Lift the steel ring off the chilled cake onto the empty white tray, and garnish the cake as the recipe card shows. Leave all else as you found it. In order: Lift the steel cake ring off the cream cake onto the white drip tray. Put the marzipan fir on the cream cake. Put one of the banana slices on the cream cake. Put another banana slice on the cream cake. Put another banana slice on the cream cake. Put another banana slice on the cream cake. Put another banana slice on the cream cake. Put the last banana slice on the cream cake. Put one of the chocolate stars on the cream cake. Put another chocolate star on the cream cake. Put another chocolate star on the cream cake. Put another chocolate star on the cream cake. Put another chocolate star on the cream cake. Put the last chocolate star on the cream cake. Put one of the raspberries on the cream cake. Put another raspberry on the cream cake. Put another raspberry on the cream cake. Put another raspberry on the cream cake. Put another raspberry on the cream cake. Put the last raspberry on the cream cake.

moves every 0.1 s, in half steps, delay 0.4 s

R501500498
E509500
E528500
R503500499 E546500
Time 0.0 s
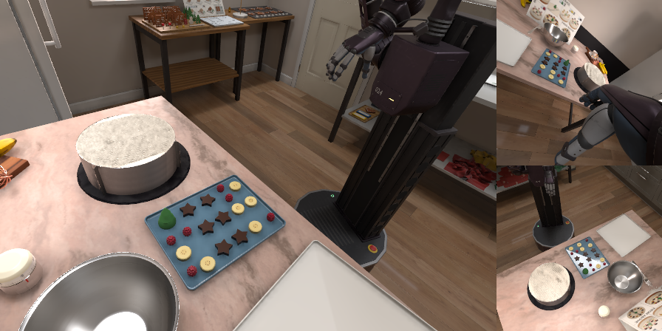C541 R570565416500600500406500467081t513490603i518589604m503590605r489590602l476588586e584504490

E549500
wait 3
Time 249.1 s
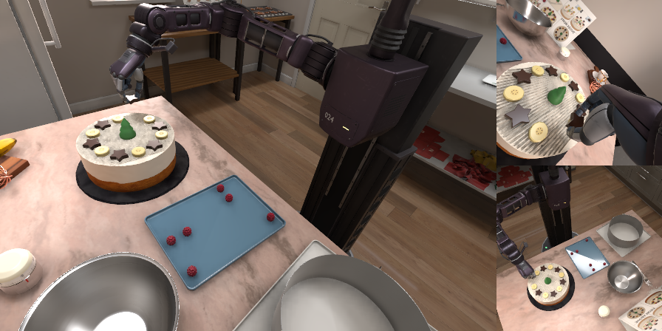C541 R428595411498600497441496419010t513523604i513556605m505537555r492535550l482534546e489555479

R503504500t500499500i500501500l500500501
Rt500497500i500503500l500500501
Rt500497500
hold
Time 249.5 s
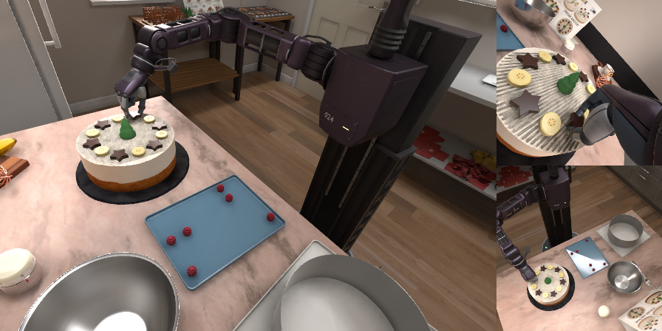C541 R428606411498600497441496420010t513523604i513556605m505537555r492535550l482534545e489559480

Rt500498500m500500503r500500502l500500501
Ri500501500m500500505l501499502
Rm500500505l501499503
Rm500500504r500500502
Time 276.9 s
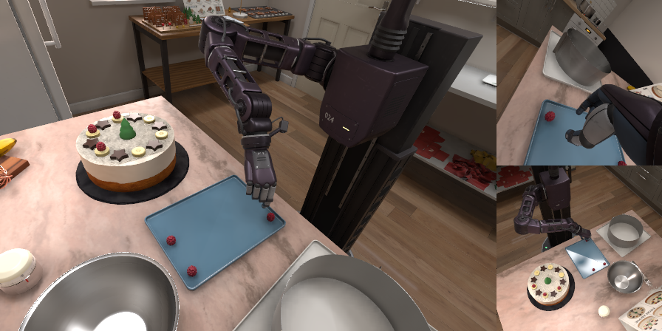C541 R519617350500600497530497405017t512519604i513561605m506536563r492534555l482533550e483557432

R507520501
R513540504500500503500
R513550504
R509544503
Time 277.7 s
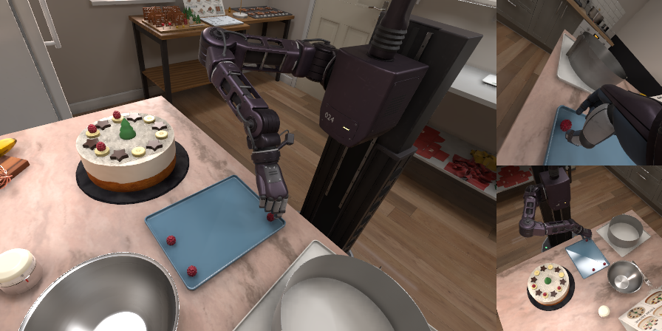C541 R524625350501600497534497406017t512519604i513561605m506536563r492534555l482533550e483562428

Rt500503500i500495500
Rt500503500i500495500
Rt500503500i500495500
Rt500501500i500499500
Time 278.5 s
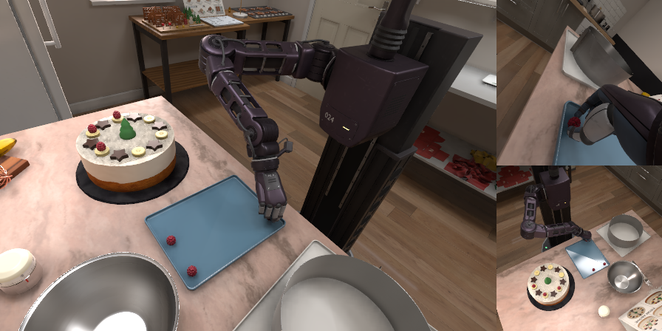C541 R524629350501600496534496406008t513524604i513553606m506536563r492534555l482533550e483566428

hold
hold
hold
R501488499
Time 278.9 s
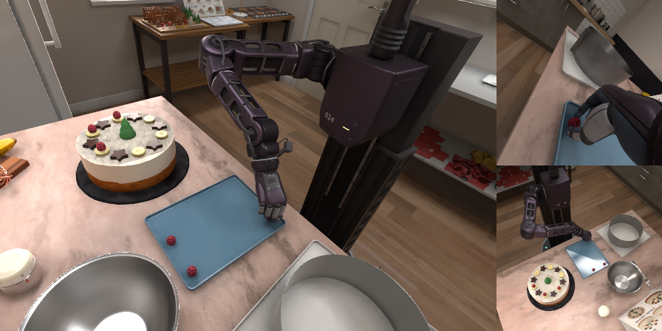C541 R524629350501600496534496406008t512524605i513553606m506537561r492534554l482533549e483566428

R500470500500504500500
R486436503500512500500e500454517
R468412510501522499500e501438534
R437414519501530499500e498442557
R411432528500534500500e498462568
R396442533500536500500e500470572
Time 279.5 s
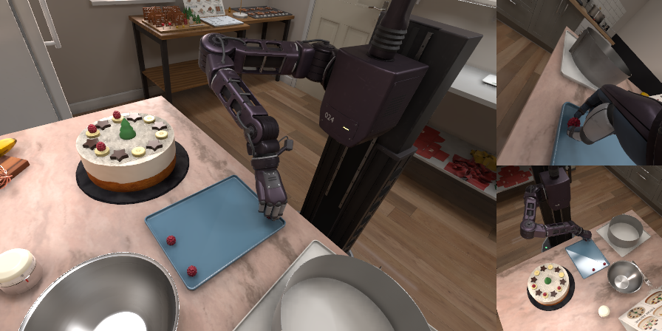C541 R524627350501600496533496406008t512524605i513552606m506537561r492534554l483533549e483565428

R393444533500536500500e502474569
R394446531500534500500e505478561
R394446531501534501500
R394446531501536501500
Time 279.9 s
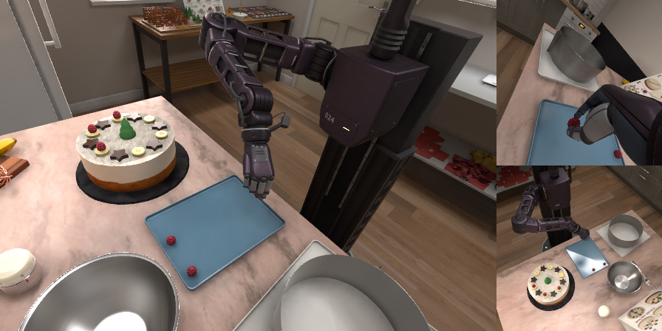C541 R513611353501600497516497401008t512524605i513552606m506537561r492534554l483533549e482554438

R394448531501536501500
R392454531500538500500
R387462533499538501500
R386474534500540503500e504492513
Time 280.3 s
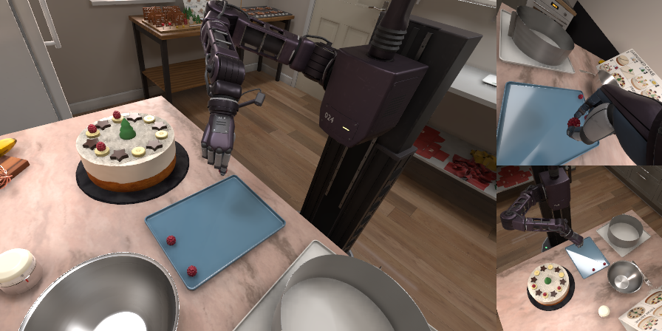C541 R491601360500600497491497400008t512524605i513552606m506537561r492534554l483533549e483550451

R386484534501542501500e503492503
R383492534501542501500
R392496531501540501500
R430500521500526503500
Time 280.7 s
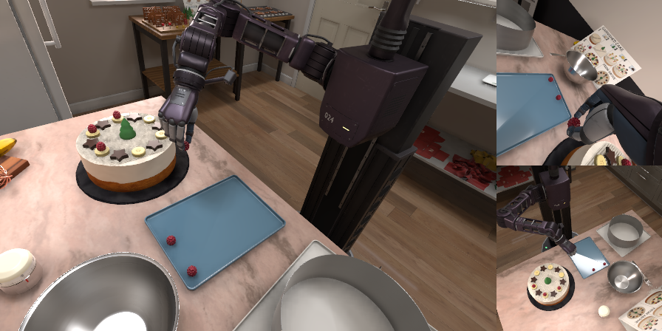C541 R468591366500600496466496406008t512524605i513552606m506537561r492534554l483533549e484548457

R473500507500512503500
hold
R504500499
hold
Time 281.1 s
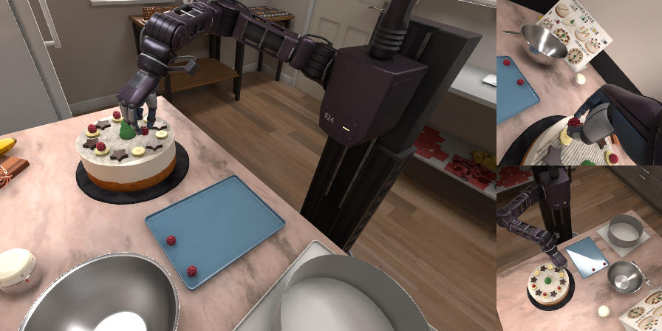C541 R445589373499600497441497419008t512524605i513552606m506537561r492534554l483533549e484548456

hold
R504524499
R506548500
R504562501
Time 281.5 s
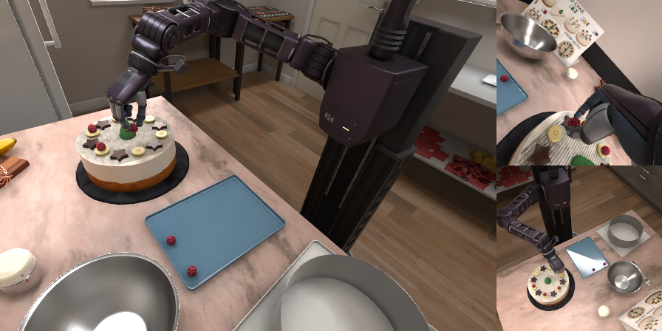C541 R441589374498600497437496422008t512524605i513552606m506537561r492534554l483533549e484548455

R503556500
R503542500e497512500
R503528500i500499499
Rt500501500i500499500
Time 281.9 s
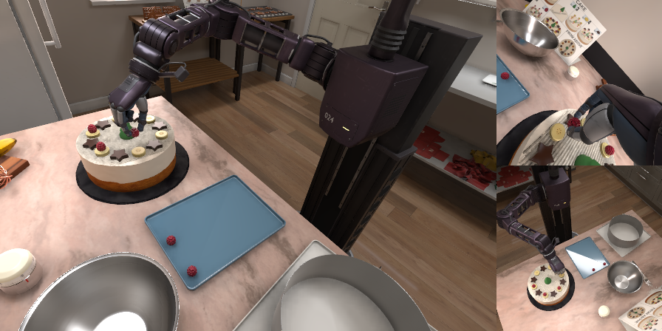C541 R441594374498600497437497422008t512524605i513552606m506537561r492534554l483533549e484550456

Rt500499500i500501500
Rt500497500i500503500
Rt500494500i500505500
Rt500494500i499508500m500500501r500500501l500500501
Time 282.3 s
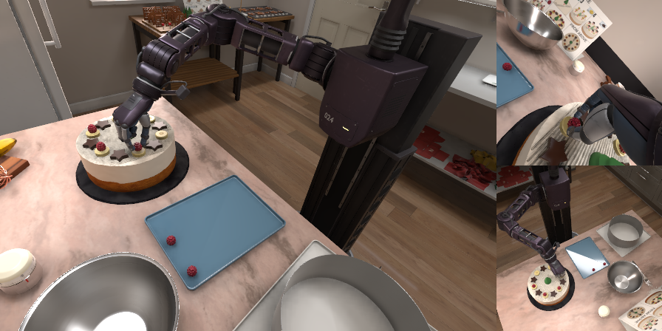C541 R441603374498600497437496422008t512524605i513552606m506537561r492534554l483533549e483554456

Rt500498500i499505500
Ri500502500
Rm499500501
hold
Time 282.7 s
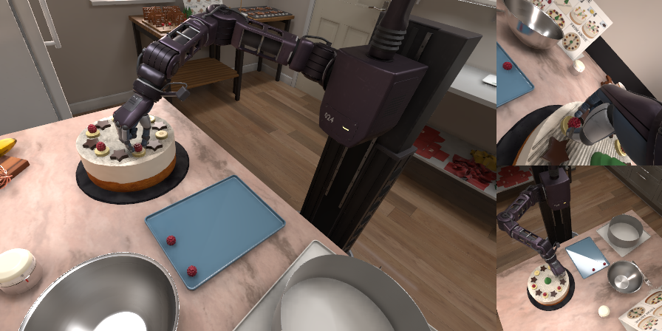C541 R441604374498600497437496422012t512521605i513555606m506537561r492534554l483533549e483554456

Rm500500501
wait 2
R503480500
R504460496500498500500
R512436481500490500500
R524430464500478500500
R536448440501460501500
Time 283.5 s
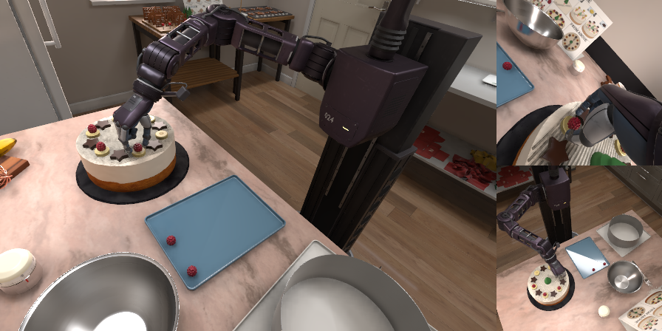C541 R441604375498600497437496422017t512519605i513560606m505536562r492534555l482533550e483554456

R546480422501448501500
R551506410500442500500
R551522410500440500500e496528424
R551542413500440500500e500538419
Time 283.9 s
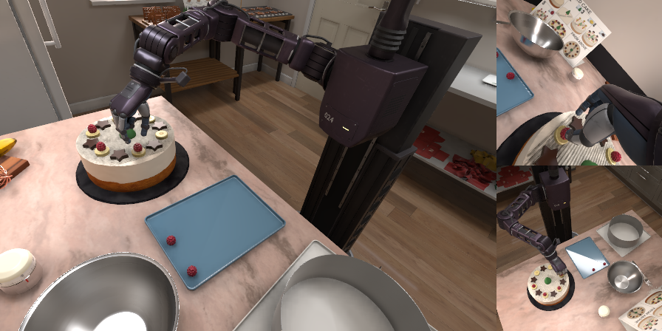C541 R443593371498600497443496418017t512519605i513560606m506536562r492534555l482533550e483550454

R550560414500442500500t500499500e506550414
R548578419500446500500e510562407
R546586422499448501500i500501500e520564405
R544590423499448501500
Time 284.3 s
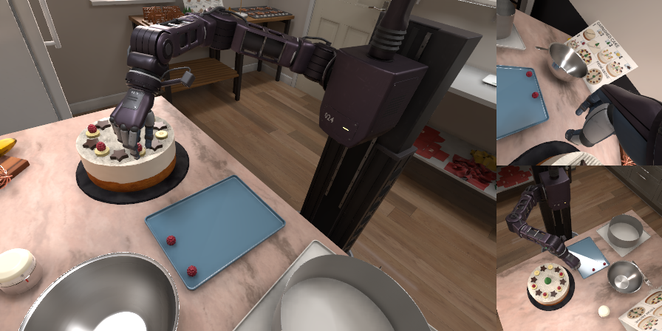C541 R452593355499600497477497403017t512519605i513560606m506536562r492534555l482533550e482554440

R540582427499452501500
R529554453500468500500
R514524483
R501502501
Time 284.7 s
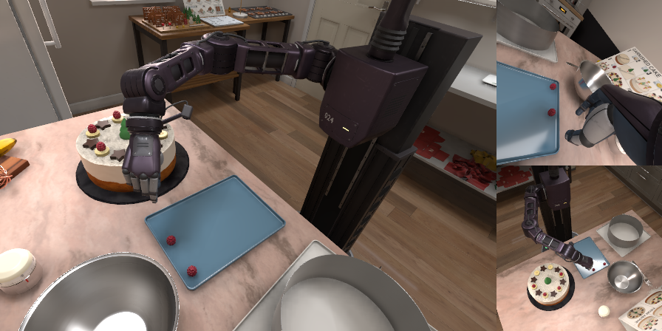C541 R462607338501600497516497401018t512518605i513560606m506536562r492534555l482533550e485565422

hold
hold
hold
R507518501
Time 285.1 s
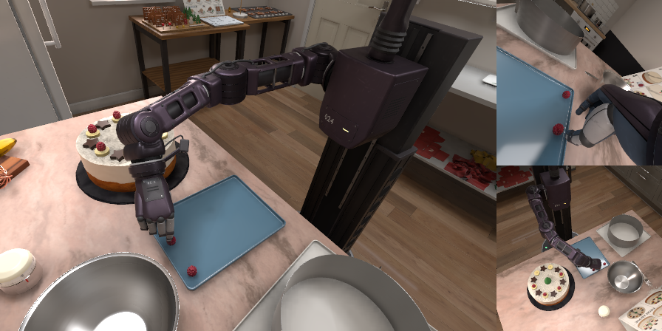C541 R467619328502600497538497408018t512518605i513561606m506536563r492534555l482533550e492573405

R511538505499500501500
R510548507
R507544504
R504532501
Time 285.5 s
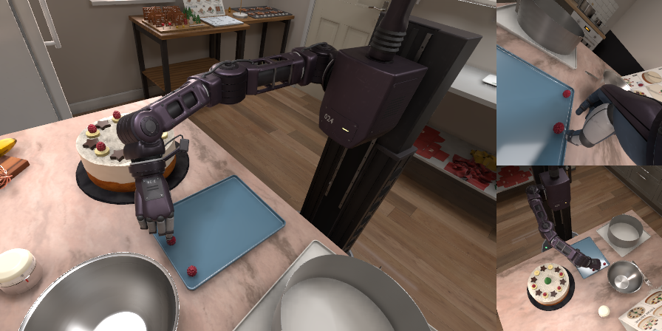C541 R467619329502600497538497407018t512518605i513561606m506536563r492534555l482533550e492573405

R503520500t500507500i500493500
hold
Ri500492499
Rt500506499i500492499
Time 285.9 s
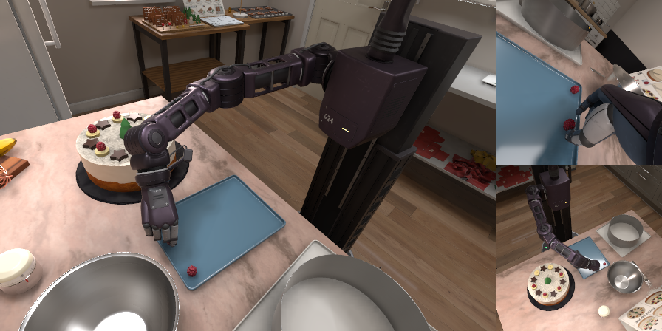C541 R468627330501600497538496407018t512518605i513561606m506536563r492534555l482533550e491578408

Rt500502499i500497499
Rm500500499
Ri500498499r500500499l500500499
Rm500500498
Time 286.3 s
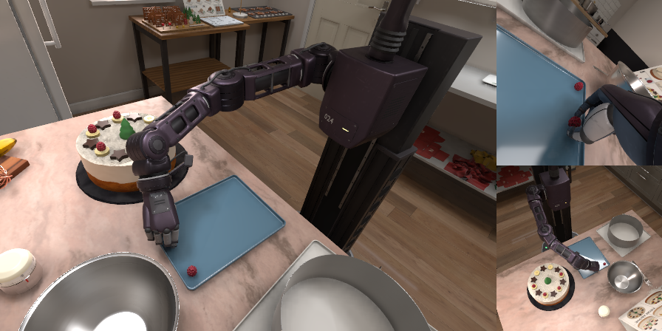C541 R468630330501600496538496407009t512524605i513554606m506536563r492534555l482533550e491580408

hold
hold
R501486499501502501500
R501468501501504501500
R500434508500512500500e481454534
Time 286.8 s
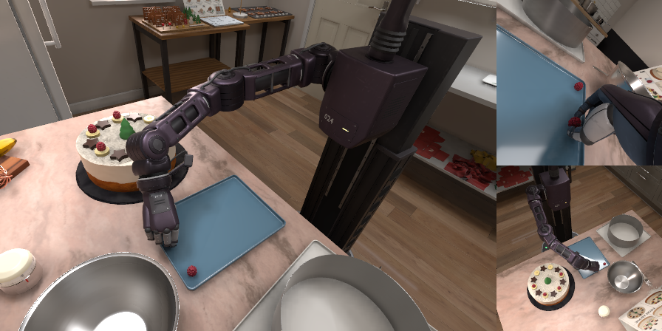C541 R468630330501600496538496407008t512524604i513553605m506537561r492534554l482533549e491580408

R498404523500522500500
R489396548500532500500
R486402572500536500500
R481412585499538499500
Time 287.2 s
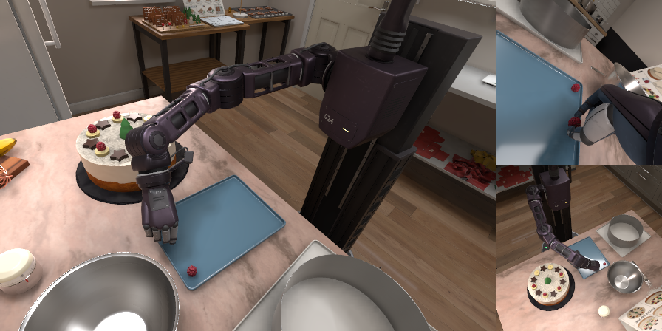C541 R468626330501600497536497407008t512524604i513553605m506537561r492534554l482533549e491578408

R480416587499540499500
R479426591501544499500
R476434599501548499500e504442605
R475452609501554499500
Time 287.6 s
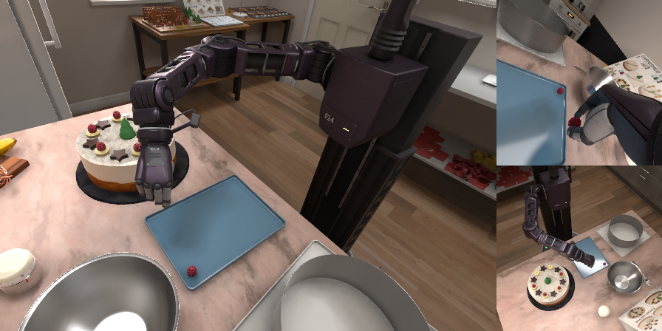C541 R465606341499600497515497401008t512524604i513553605m506537561r492534554l482533549e484565424

R473468614500558500500
R473484611500558500500
R472492609500558500500
R472498609501558499500e527492584
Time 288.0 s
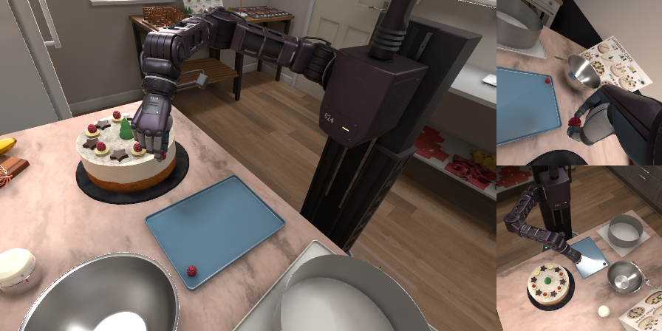C541 R460592360499600496484496401008t512524604i513553605m506537561r492534554l482533549e482554445

R476500602501554499500e527498573
R485498567501536499500
R495498526500516500500
hold
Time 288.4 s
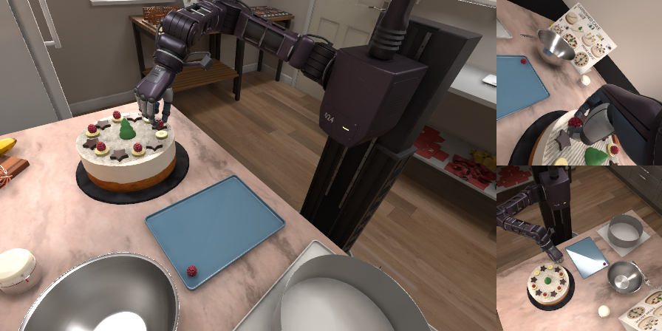C541 R454589382497600497446496416008t512524604i513553605m506537561r492534554l482533549e486549466

hold
hold
R503526500
R503552500501500499500
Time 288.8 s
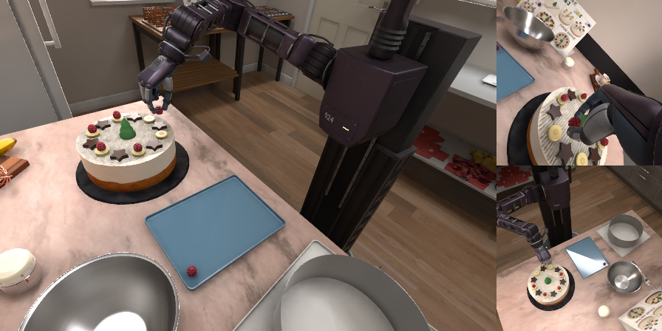C541 R451589394497600497430496429008t512524604i513553605m506537561r492534554l482533549e490549476

R500564500
R500558500
R503544500
R504528499
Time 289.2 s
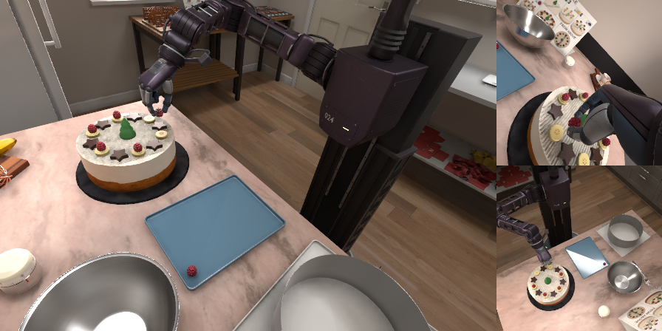C541 R451592394497600497430496429008t512524604i513553605m506537561r492534554l482533549e489550476

Rt500501500i500499500
R503504497t500499500i500501500
Rt500497500i500503500
Rt500495500i500505500
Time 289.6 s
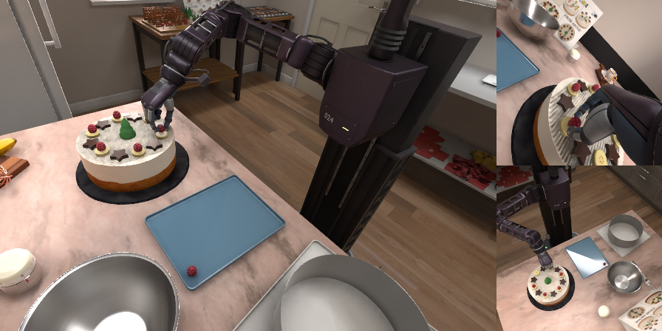C541 R450603394498600498430497429008t512524604i513553605m506537561r492534554l482533549e488554476

R503498500i500506500
Rt500498500m500500501r500500501l500500501
hold
hold
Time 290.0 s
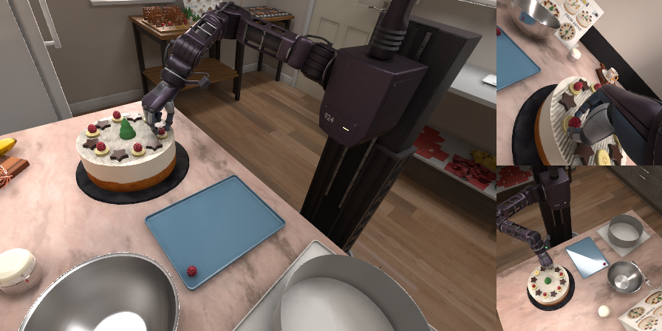C541 R451604394498600498430497429011t512522604i513555605m506537561r492534554l482533549e488555476

Rm500500501
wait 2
R501480499
R504458496
R511434477501506501500e501462482
R519428454501510501500
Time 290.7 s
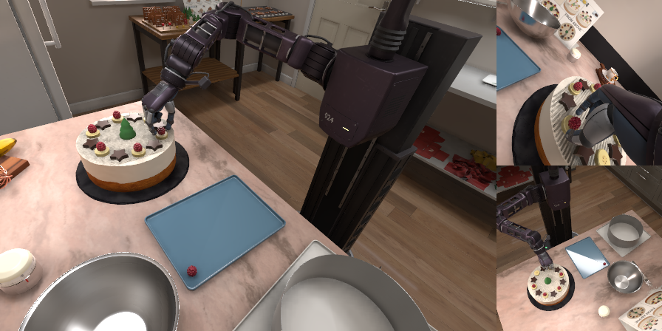C541 R451604394498600498430497429017t512519604i513560605m506537562r492534555l482533550e488555476

R533448420500518500500
R544478395500524500500
R551496379500530500500
R549500378499530501500e495468370
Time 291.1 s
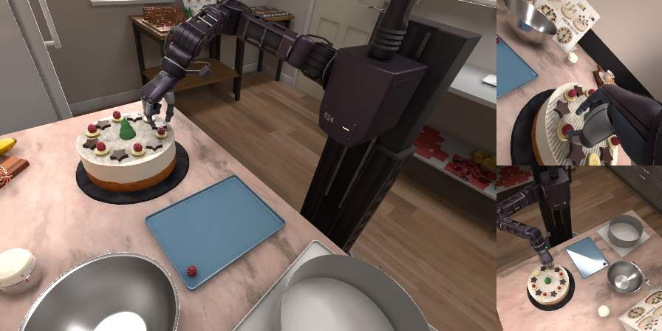C541 R452595391498600498428497431017t512519604i513560605m506537562r492534555l482533550e488552475

R552500378499530501500e509464361
R551500379499528501500e526460355
R552500380501528501500e545460354
R551498379499528501500e556472353
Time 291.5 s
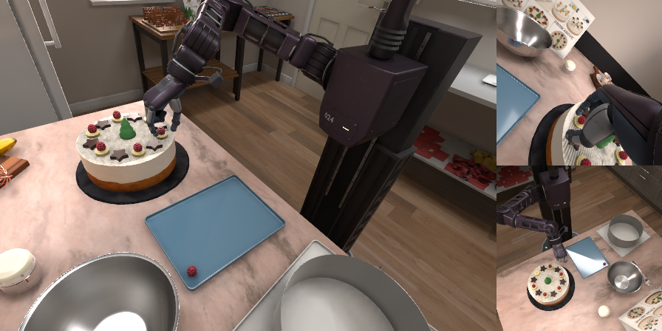C541 R460590371498600499417497444017t512519604i513560605m506537562r492534555l482533550e486544456

R551498379499528501500e563494358
R551500379499528501500e570516359
R551510379500528503500e570552362
R548526388499528501500t501499500e573574370
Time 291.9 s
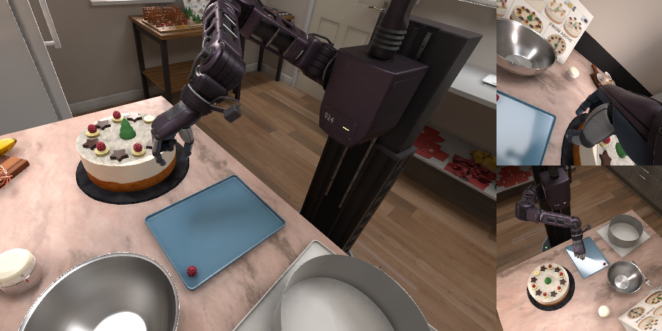C541 R470591347497600500408497461017t512519604i513560605m506537562r492534555l482533550e490536428

R534564422499522501500e554586404
R518600459499514501500i500501500e527586443
R507622487499510501500e502592475
R501618499499506501500e494590486
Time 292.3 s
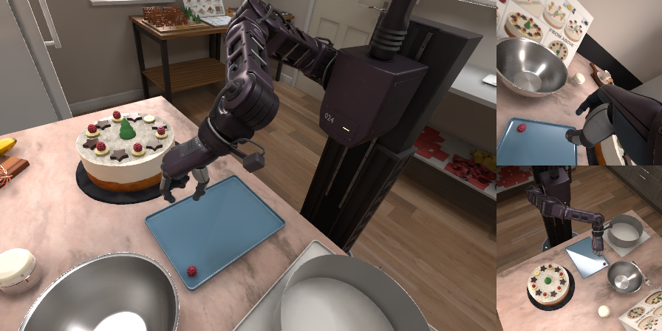C541 R479592323496600500402496480017t512519604i513560605m506537562r492534555l482533550e504539400

R501578501
hold
hold
R501498501
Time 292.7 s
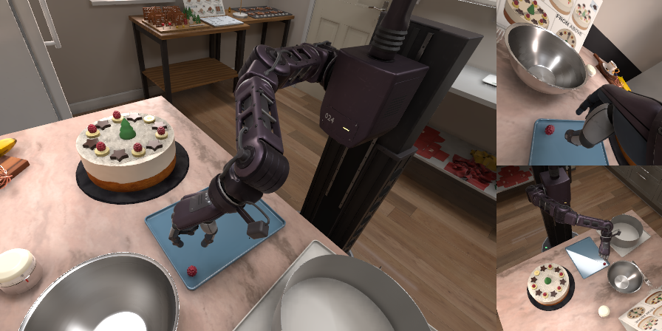C541 R483609315496600500401497490018t513518604i513561605m506537562r492534555l482533550e511557386

hold
R501510496
R501528490
R501542487
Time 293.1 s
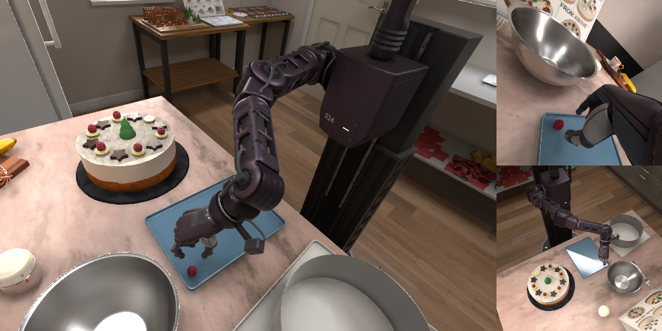C541 R483619315496600500401496491018t513518604i513561605m506537562r492534555l482533550e510564385

R501546490499500499500
R503538497e504542496
R501526501e500536500
R500512503t500505500i500495500e500520500
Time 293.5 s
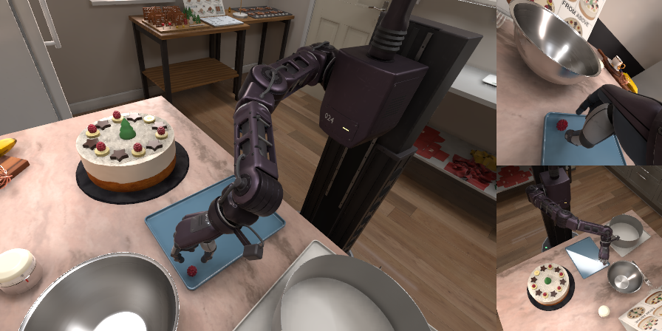C541 R482622314496600500400496491018t513518604i513561605m506537562r492534555l482533550e512566384

Re503506497
R503502500t500505500i500495500
Rt500504500i500494500
Rt499504500i500494500
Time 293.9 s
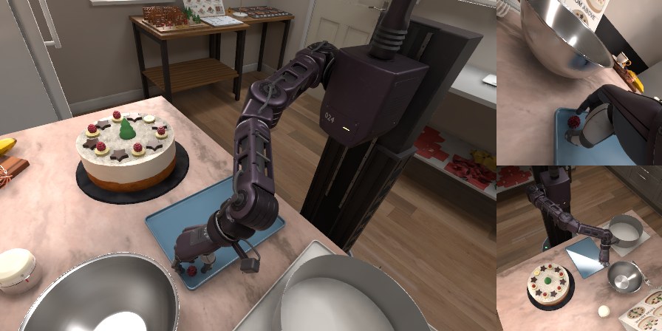C541 R482629313497600500400497491018t513518604i513560605m506537562r492534555l482533550e513574383

Rt499500500i500498500
Rt500501499i500498499
Rm500500499r500500499l500500499
Rt501504499i501497499
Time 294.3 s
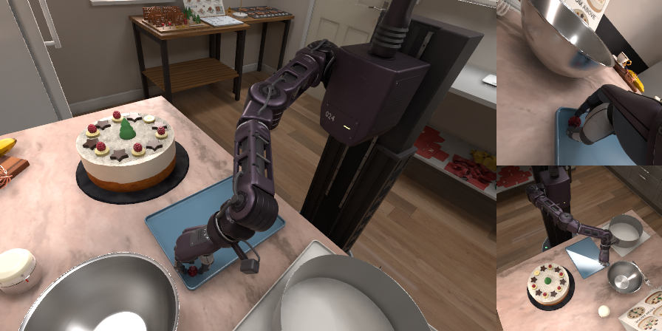C541 R482630313497600499400497491009t513524605i513554606m506537562r492534555l482533550e514575383

hold
Ri500497500m500500499
hold
hold
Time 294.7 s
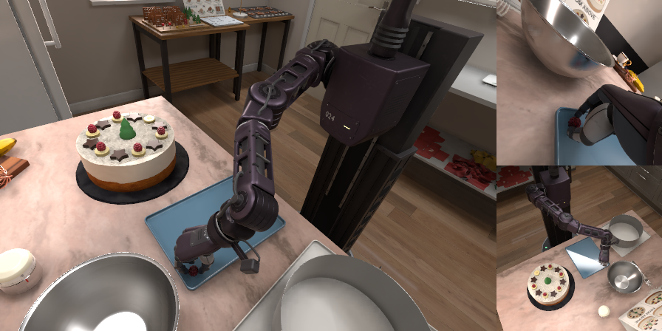C541 R482630313497600499400497491009t512523604i513553605m506537562r492534555l482533549e514575383

hold
hold
R501498501
hold
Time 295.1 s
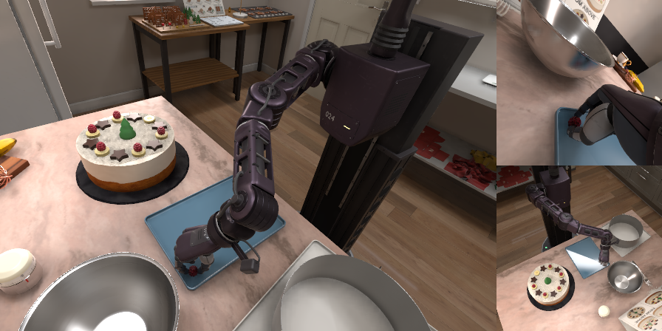C541 R482630313497600499400497491008t513524604i513553606m506537561r492534554l482533549e514575383

hold
R503480503
R503456503
R501414501500502500500
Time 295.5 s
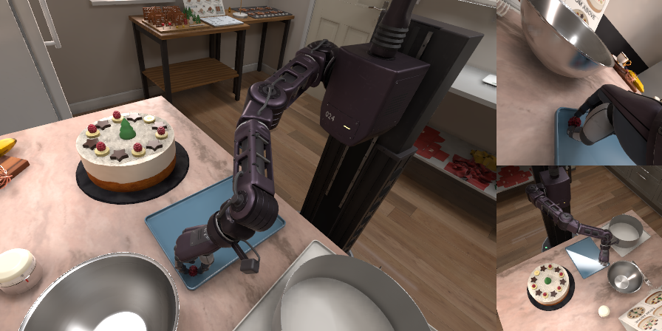C541 R482630313497600499400497491008t513524604i513553606m506537561r492534554l482533549e514575383

R503380500
R503360500
R502364507501500501500
R488382536501502501500
